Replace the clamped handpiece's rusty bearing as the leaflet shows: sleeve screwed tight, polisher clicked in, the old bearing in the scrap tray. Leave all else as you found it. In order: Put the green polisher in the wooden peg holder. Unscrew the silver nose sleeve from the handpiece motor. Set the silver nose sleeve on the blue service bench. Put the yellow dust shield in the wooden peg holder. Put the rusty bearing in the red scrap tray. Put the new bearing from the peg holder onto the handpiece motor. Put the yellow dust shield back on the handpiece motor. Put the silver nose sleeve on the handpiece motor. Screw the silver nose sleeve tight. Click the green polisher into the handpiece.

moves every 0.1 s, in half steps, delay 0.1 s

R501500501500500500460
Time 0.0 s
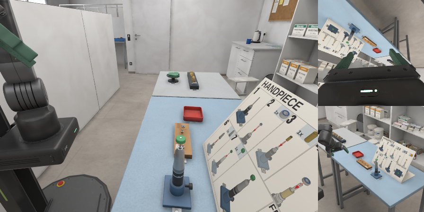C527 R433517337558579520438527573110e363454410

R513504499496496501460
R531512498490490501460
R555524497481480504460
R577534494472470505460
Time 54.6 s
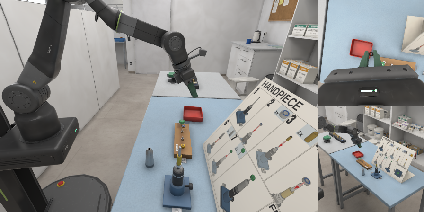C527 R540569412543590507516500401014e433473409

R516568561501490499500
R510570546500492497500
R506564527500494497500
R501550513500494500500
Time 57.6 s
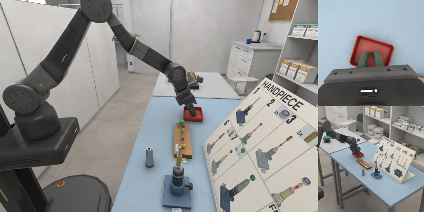C527 R543597422543590511524500403021e446485415

hold
R499472501500500500511
R497446497499496501500
R489430486497472506500
R480434472495446510500
R476448462495432513500
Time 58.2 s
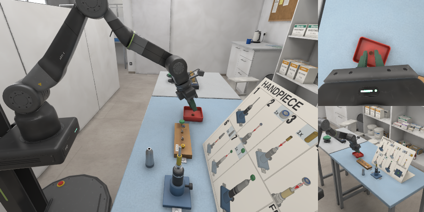C527 R542586420539591515537499407032e441480411

R473466457493428512500
R473480457491426511500
R473488460488426511500
R474492458487428509500
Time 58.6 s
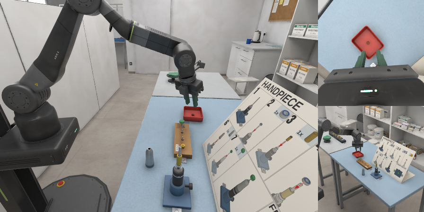C527 R536579411520595525579499439032e443480404

R476494457487428507500
R475496455486428505500
R473500451486428502500
R473504445486428500500
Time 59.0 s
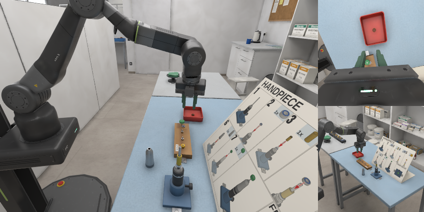C527 R532579402503598521599500488032e446483401

R474512443486432500500
R476524451487446498500
R484534466492460497500
R492528483496478498500
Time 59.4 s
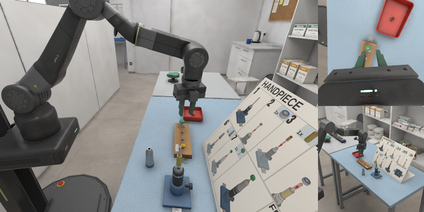C527 R527583390496599511594500533032e447484398

R496518496497492500500
R497508500
hold
hold
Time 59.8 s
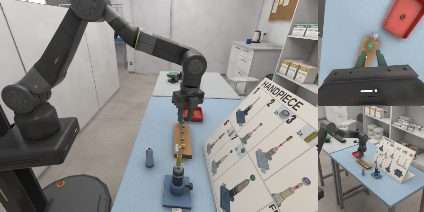C527 R526586389496599509592500540032e448485398

hold
R501504501500496500500
R501514501500490500500
R500524500
R499528501
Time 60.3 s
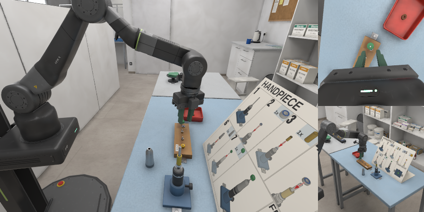C527 R527589389495599509590500543032e449486398

R499528501
R497524500
R497512500
hold
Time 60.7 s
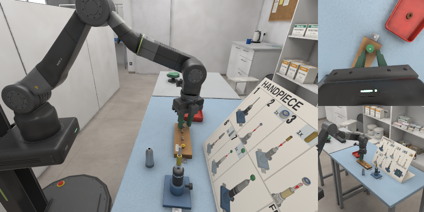C527 R527594389495599509590500543032e451488398

hold
R499498501500500500468
hold
hold
hold
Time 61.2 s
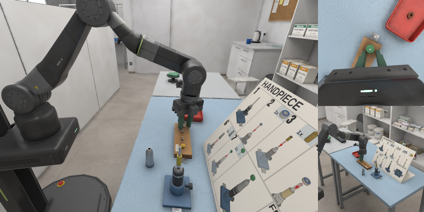C527 R527594389495599509590500543014e451488399

hold
hold
R502496493
R505494487
R503488489
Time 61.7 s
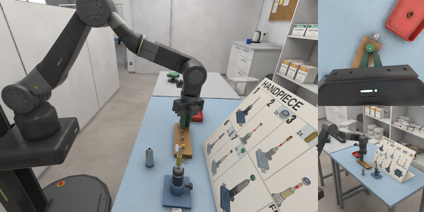C527 R528594388495599509590500543014e451489398

R502480493
R497462494500508500500
R495446491500518500500
R494428481500528500500
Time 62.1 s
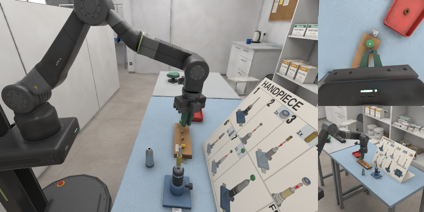C527 R528587386496599510593500538014e449486397

R491422470500534500500
R488430461500536500500
R487442457500538500500
R487454457500538500500
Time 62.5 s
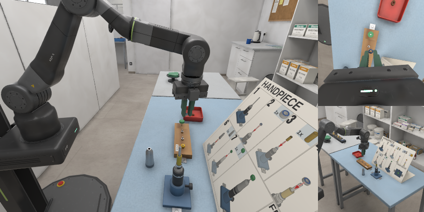C527 R526572378499599511599500512014e442480393

R487460457500538500500
R487468460500538500500
R488470461499538501500
R488472461499538501500
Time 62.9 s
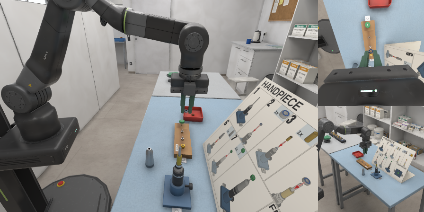C527 R524565369502599510599500483014e438477389

R488476461500538500500
R488478461500536500500
R487478463500536500500
R488478461500538500500
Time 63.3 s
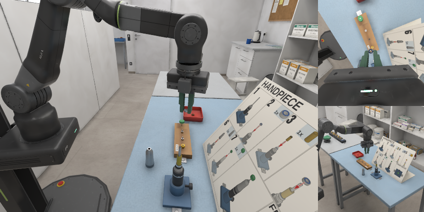C527 R522560361504599510590500456014e435475386

R487480460500538500500
R487482460499538501500
R487482460497538500500
R487482457499538499500
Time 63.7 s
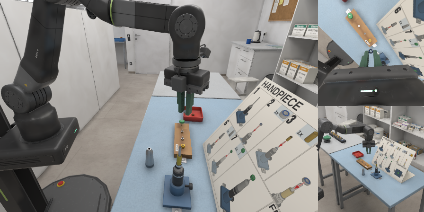C527 R520556352507600507574500432014e433474383

R486482456500538500500
R485484451500538500500
R483484447500538500500
R481484441500538500500
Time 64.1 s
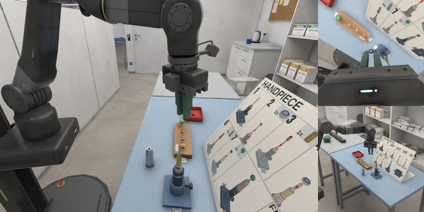C527 R517553341509599505551500414014e431473379

R481486436500536500500
R478494427500536500500
R477502426500534500500
R481518439497528500500
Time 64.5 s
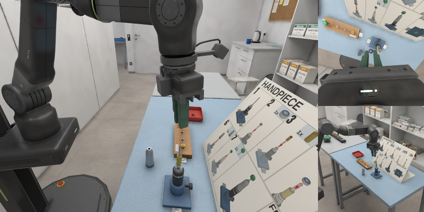C527 R513552325510599504527501404014e430474373

R487530460497522500500
R492530483500512500500
R496520496500504500500
R497508503
